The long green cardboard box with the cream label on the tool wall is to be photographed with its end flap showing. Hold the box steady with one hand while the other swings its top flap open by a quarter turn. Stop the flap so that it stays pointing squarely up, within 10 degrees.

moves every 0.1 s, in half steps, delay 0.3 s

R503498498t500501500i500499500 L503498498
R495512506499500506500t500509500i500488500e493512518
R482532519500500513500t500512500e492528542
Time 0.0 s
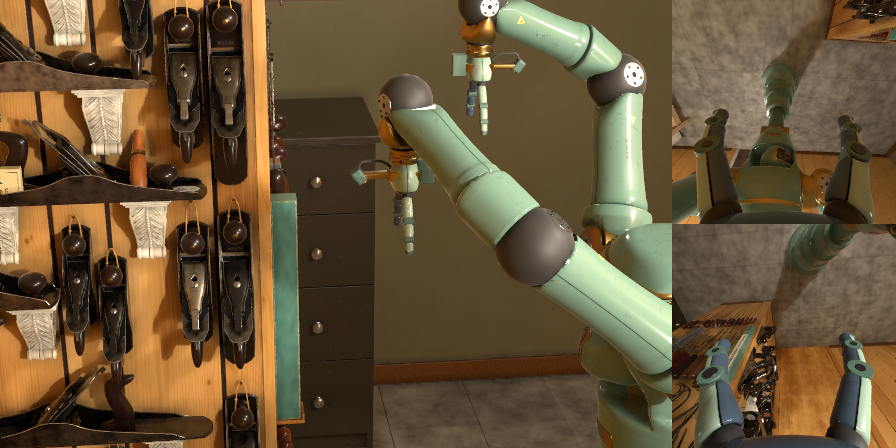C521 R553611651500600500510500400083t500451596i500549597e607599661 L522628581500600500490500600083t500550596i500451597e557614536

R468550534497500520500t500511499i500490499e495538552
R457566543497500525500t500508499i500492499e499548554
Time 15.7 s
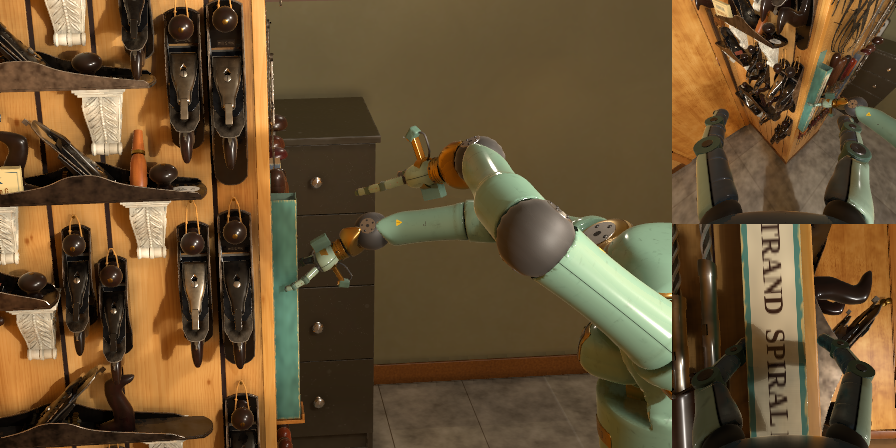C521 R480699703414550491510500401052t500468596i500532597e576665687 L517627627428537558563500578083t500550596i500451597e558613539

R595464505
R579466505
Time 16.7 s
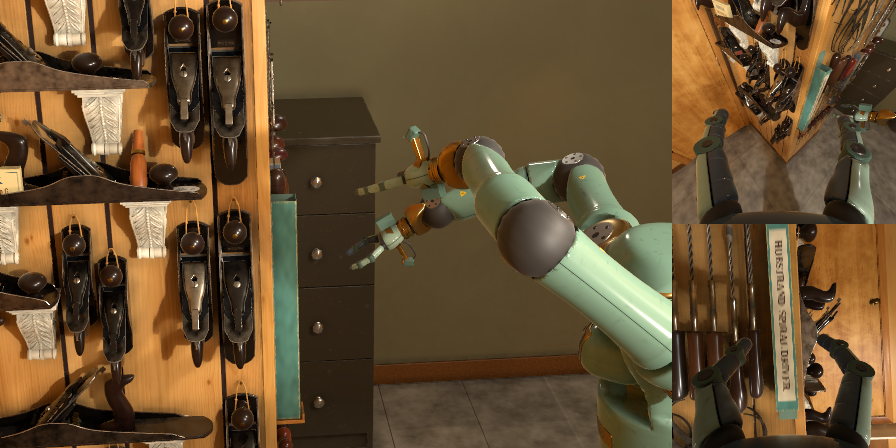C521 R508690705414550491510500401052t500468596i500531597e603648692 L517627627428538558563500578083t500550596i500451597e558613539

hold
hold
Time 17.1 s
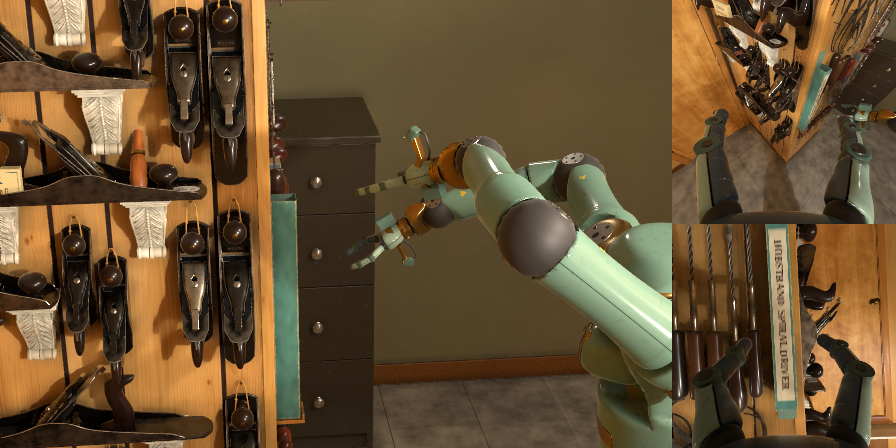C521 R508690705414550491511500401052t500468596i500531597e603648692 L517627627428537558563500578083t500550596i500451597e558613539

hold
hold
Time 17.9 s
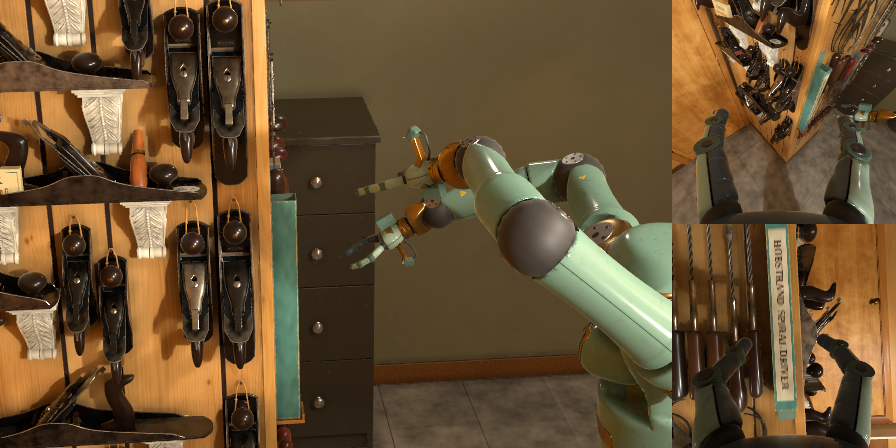C521 R508690705414550491511500401052t500468596i500531597e603648692 L517627627428537558563500578083t500550596i500451597e558613539

hold
hold
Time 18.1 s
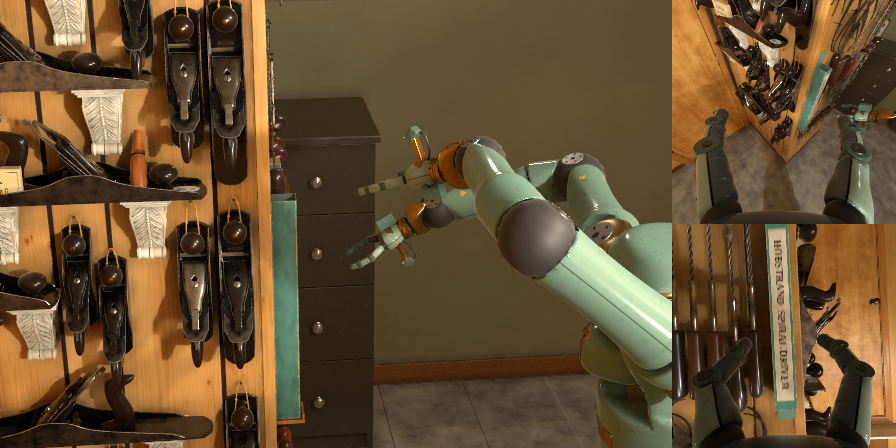C521 R508690705414550491511500401052t500468596i500531597e603648692 L517627627428537558563500578083t500550596i500451597e558613539

hold
hold
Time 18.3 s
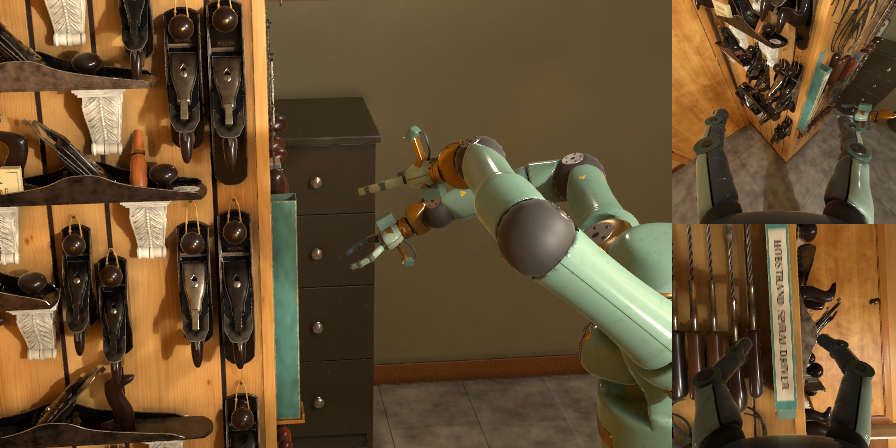C521 R508690705414550491511500401052t500468596i500531597e603648692 L517627627428537558563500578083t500550596i500451597e558613539

done
